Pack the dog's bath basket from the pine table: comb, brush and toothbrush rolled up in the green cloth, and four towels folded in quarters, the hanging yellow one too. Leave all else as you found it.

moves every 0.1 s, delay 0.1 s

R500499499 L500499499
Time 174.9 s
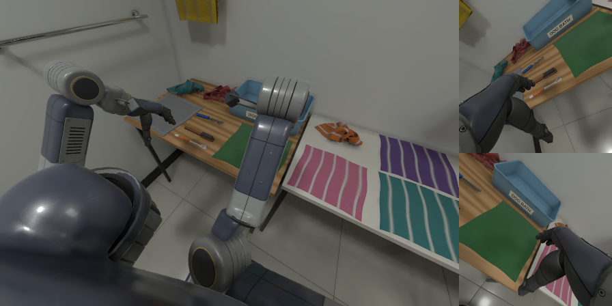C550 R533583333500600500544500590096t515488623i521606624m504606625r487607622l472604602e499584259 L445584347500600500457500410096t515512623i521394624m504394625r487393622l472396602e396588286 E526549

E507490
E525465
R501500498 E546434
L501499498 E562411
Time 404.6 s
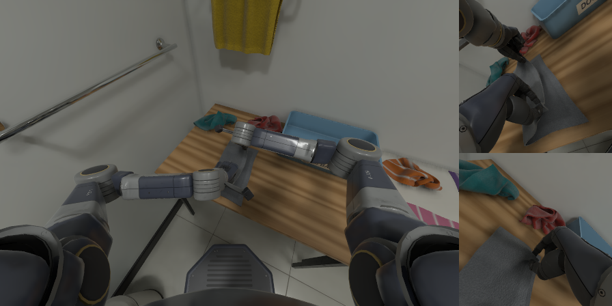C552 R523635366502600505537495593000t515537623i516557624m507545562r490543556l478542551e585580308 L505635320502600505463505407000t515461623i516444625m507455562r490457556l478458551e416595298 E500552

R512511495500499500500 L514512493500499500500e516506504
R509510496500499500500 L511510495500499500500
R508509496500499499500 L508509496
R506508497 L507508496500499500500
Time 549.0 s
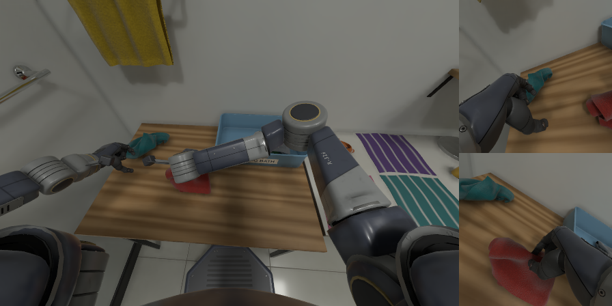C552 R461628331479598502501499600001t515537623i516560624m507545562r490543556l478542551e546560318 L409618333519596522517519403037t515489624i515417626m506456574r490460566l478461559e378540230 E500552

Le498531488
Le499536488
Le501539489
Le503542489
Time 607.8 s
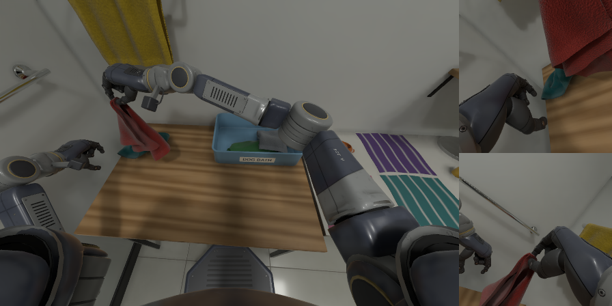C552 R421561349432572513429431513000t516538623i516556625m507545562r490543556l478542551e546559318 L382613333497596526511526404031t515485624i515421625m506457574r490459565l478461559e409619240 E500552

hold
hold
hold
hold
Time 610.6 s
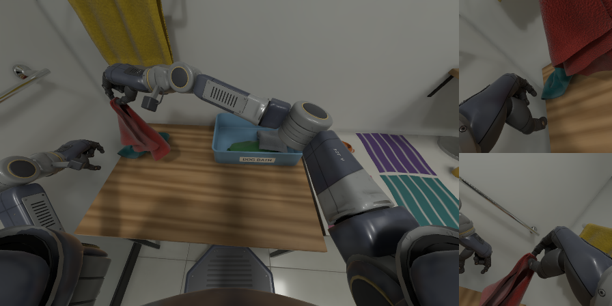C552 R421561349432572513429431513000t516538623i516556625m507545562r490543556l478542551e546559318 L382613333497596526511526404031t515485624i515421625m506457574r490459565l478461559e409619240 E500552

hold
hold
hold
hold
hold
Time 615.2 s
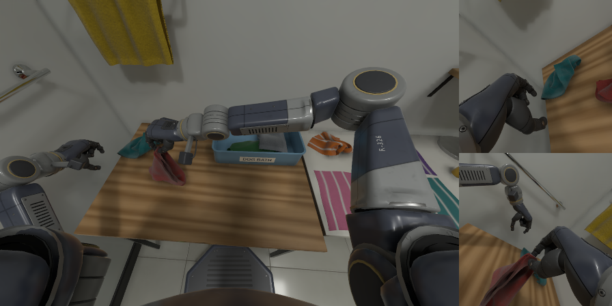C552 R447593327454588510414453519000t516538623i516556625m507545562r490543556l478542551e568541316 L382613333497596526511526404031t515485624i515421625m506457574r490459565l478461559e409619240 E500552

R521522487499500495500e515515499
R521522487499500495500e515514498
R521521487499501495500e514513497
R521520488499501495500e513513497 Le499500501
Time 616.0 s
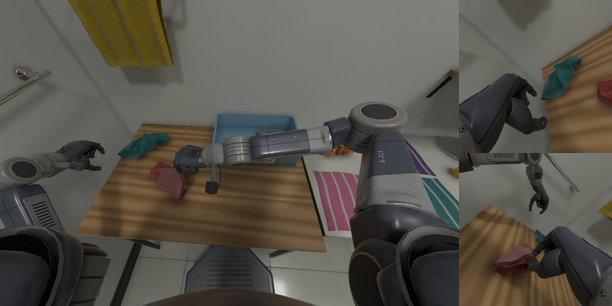C552 R465612317466594508409465523000t516537624i516555625m507545562r490543556l478542551e581557314 L382614333497596526511526404031t515485624i515421625m506457574r490459565l478461559e409619240 E500552

R520518488499502496500e513511494 Le499499501
R521520488499501496500e513512493
R520519488499501496500e512512493
R520518488499501496500
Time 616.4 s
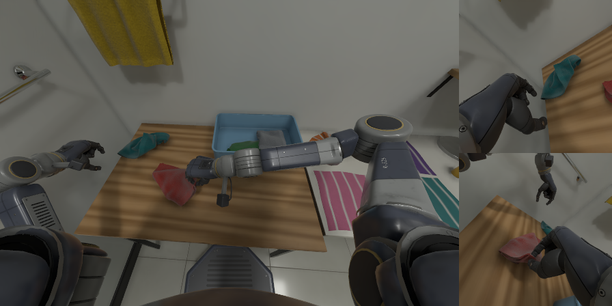C552 R473621312472596507408471526000t516537624i516555624m507545562r490543556l478542551e588563311 L382614333497596526511526404031t515485624i515421625m506457574r490459565l478461559e409619239 E500552

R520519488499501496500
R520518489499501495500 L501499499
R520518488499501496500
R520519489499502496500
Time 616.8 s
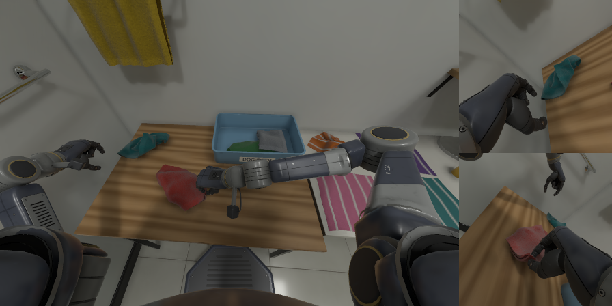C552 R482629307478597506407477528000t516537624i516555624m507545562r490543556l478542551e593568307 L382614333497596526511526404031t515485624i515421625m506457574r490459565l478461559e409619240 E500552

R520519488498502496500
R520519488498501496500
R519518489499501496500
R518517490500501496500
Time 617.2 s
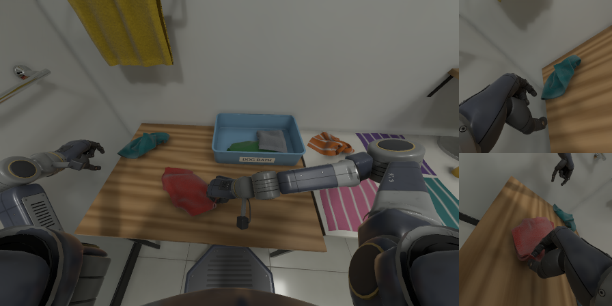C552 R491638303484599505406483530000t516537624i516555624m507545562r490543556l478542551e599573302 L382614333497596526511526404031t515485624i515421625m506457574r490459565l478461559e409619240 E500552

R511510493500501498500
R504503497
R501500499
hold
hold
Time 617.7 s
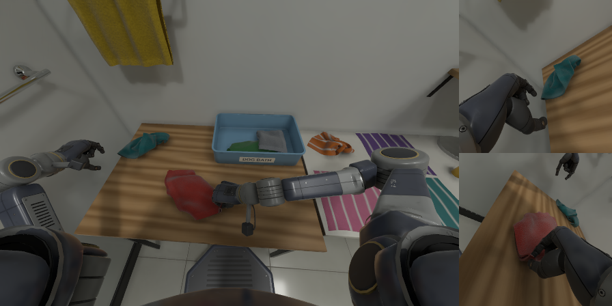C552 R495641300486599505406486531000t516537624i516555624m507545562r490543556l478542551e602576298 L382614333497596526511526404031t515485624i515421625m506457574r490459565l478461559e409619240 E500552

hold
R503500499t500508498i501493498m500500501 L503499499499500500500
R505500499t500502499i500499499m500499505r500498504l501498502 L506500499
R505499498t500495500i499507501m500499509r500496505l500499504 L508500500498500500500
R504498498t499495500i499507501m500499506r500498505l500498505 L509501500
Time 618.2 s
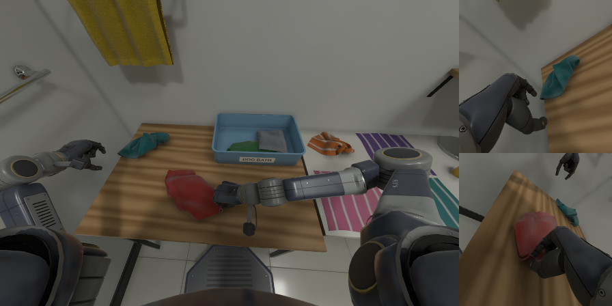C552 R496642300487599505406486531000t516536624i516556624m507544565r490542558l479541552e603576298 L383614333497597525511525404031t515485624i515421625m506457574r490459565l478461559e409619240 E500552

R503499498t500487501i499515501 L511501500498500500500
R503499498t499495500i499505500m500500502r500500502l500500502 L512502499
R502498498t500489500i500510500r500500502l501500502 L513502499499500500500
R501497498t500497500i500502500m500500502r500500502e498494503 L514503500498500499500
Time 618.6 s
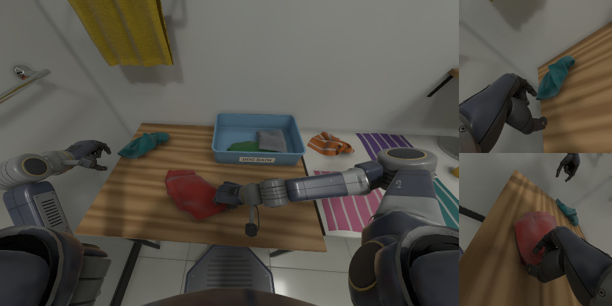C552 R497641300487599505406486531013t515527624i515567625m507544571r490540563l478540557e604575297 L388615333497597522511522403031t515485624i515421625m506457574r490459565l478461559e410620241 E500552

R500495497500500499500t500492500i500507500m499500502r500500502l500500502e497493505 L516504500497500499500
R498492497t500497500i500503500m499500502r500500502l500500502 L518505499497501500500
R497488498499500499500t500495500i500505500m500500502r500500502 L521507498497501500500
R496484498 L524508498497501500500
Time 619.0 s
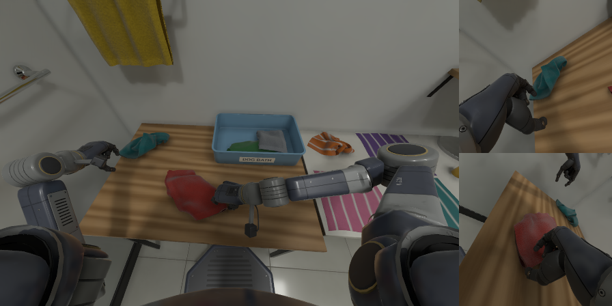C552 R497638299488599504406487531023t515520624i515574625m506544573r490540565l478539559e604573298 L395617333498598518510518402031t515485624i515421625m506457574r490459565l478461559e412621241 E500552

R495482497500500499500 L525509497496501500500
R494483497500500499500t501498500i500502500 L525510497496502500500t500498500i500501500
R493487497500500499500 L525510497497502499500t500499500
R493491497500500499500t500499500 L524509496497501499500t500499500e509504499
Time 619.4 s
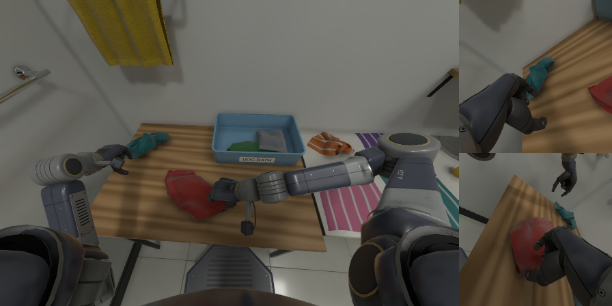C552 R494631298489599504406489532028t515517624i515577625m506544574r490540566l479539560e601568302 L406622332498599513508513401030t515485624i515421625m506457574r490459565l478461559e417624242 E500552

R491495497500500499500 L522507496497501500500
R488498496499501499500 L520507496498502500500t500499500i500501500
R486500496499502498500 L520507495498502500500t500500501
R483500496e475503513 L519507494t500499500i500501500
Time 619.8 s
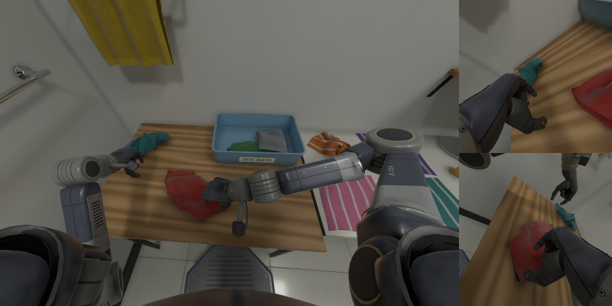C552 R490630297491600503406491533029t515517624i515577625m506544574r490540566l479539560e595568306 L415625330499600509506509401029t515484624i515422625m506457574r490459565l478461559e422626241 E500552

R480500495500501498500e473504514 L519507494499502500500t500500501
R478500494e471507512 L519506494498502500500t500499500
R476500494499501499500 L518506494498502500500
R477500495499501499500 L517506494
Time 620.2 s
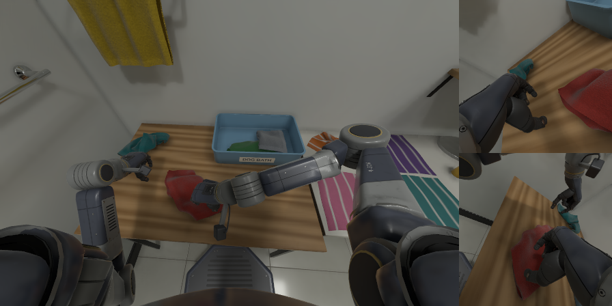C552 R480630295494600502406494534029t515517624i515577625m506544574r490540566l479539560e584570312 L423629328499600507504507400029t515484625i515423625m506457574r490459565l478461559e429628240 E500552

R485499496500501499500 L510503495499501500500
Lt500501500
hold
hold
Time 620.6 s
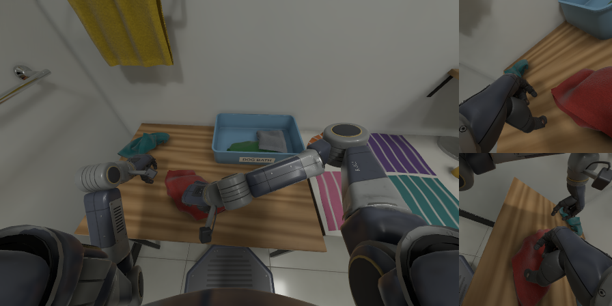C552 R475630294495600502406495535029t515517624i515577625m506544574r490540566l479539560e575572314 L427630327499600505503505400029t515483625i515423625m506457574r490459565l478461559e434630240 E500552

hold
hold
R500500500
hold
hold
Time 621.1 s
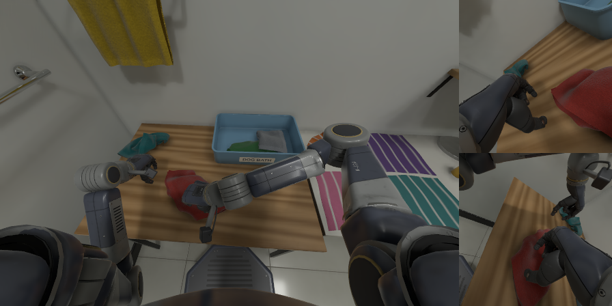C552 R475630294495600502406495535029t515517624i515577625m506544574r490540566l479539560e575572314 L427630327499600505503505400029t515484625i515423625m506457574r490459565l478461559e434630240 E500552

hold
L508506502500497500500i500499500
L516512505500493500500t500501500
L518514505499492500500
L515514504499493500500t500502500i500498500
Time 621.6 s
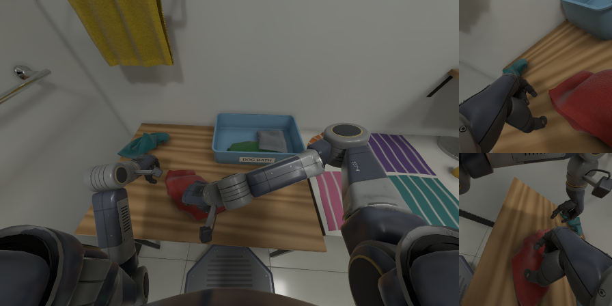C552 R475630294495600502406495535029t515517624i515577625m506544574r490540566l479539560e575572314 L430633328499600505508505400029t515484625i515422625m506457574r490459565l478461559e439631240 E500552

L512514503499493500500i500499500
L510514503500493500500
L509514502500494500500
L507514502499495500500
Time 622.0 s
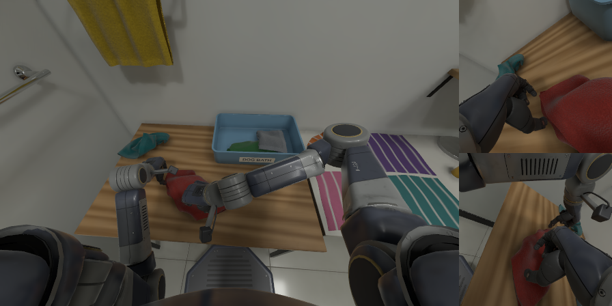C552 R475630294495600502406495535029t515517624i515577625m506544574r490540566l479539560e575572314 L435639330499600504518504402032t515486625i515421625m506457574r490459565l478461559e449631239 E500552

L505513501499496500500
L503512501499497500500
L502510500
L501506499
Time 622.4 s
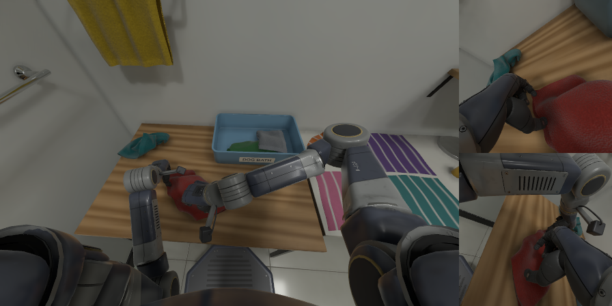C552 R475630294495600502406495535029t515517624i515577625m506544574r490540566l479539560e575572314 L438645331499600502525502403032t515486625i515421625m506457574r490459565l478461559e457631238 E500552

L500504498
L500503499
L500503499
R500500500
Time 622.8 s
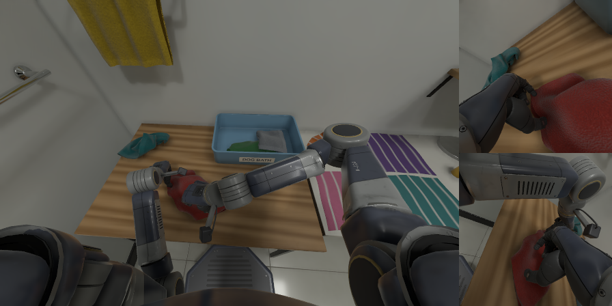C552 R475630294495600502406495535029t515517624i515577625m506544574r490540566l479539560e575572314 L438647331499600502525502403031t515485625i515421625m506457574r490459565l478461559e460631237 E500552

hold
Lt500501500
hold
hold
Lt500502500
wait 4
Lt501500500i500501500
Lt500495500i500506500m500500499
Lt501489499i501511499m500500497r500500497l501500497
Lt501486498i501514498
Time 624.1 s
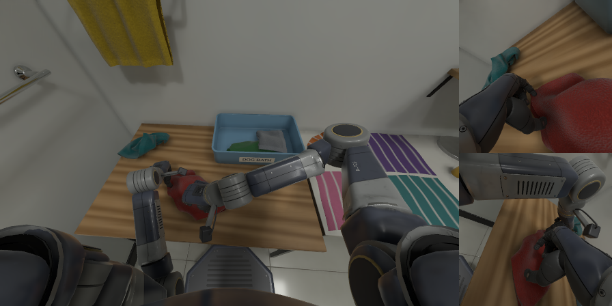C552 R475630295495600502406495535029t515517624i515577625m506544574r490540566l479539560e575572314 L438647331499600502525502403031t515485624i515421625m506457574r490459565l478461559e460631237 E500552

Lt501486498i501512498m500500497r500500497
L500502500t501489498i501509498m500500497r500500497l501499498
Lt500491499i500507499m500500497l501499498
L500501500501500500500t500493499i500506499m500500497r500500497l500500498
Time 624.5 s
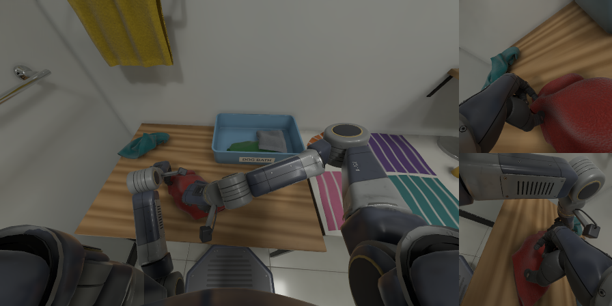C552 R475630295495600502406495535029t515517624i515577625m506544574r490540566l479539560e575572314 L438647331499600502525502403011t516472623i516435624m506457570r490459562l479461556e460631237 E500552

Lt500493499i500506499m500500497l500500498
L500501499t501493499i501506499m500500497r500499497l500500498
Li501506499m500500497l500499498
Lt500493499i501506499m500499498r500499498l500499498
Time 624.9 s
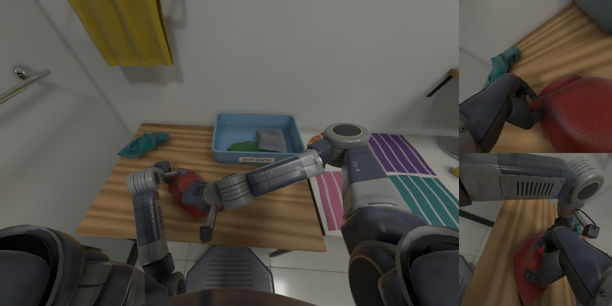C552 R475630295495600502406495535029t515517624i515577625m506544574r490540566l479539560e575572314 L438647331499600503525503403005t516468623i516439623m506457566r490459559l479460553e462630237 E500552

L501501499t500493499i501506499m500499498
Lt500493499i500506499m500499499r499499499l500499499
Lm500499499
Lt500493498i500507498r499499499
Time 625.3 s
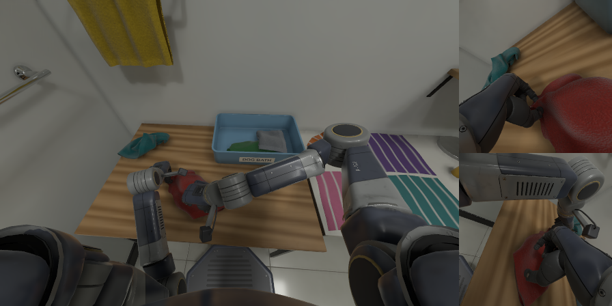C552 R475630295495600502406495535029t515517624i515577625m506544574r490540566l479539560e575572314 L438647331499600503525503403000t516464623i516442623m506456563r490458557l478459551e462630237 E500552

Lt500492498i501507498r500499499
hold
Li501507498
L500501499501500500500i501508498
Lt500492498
hold
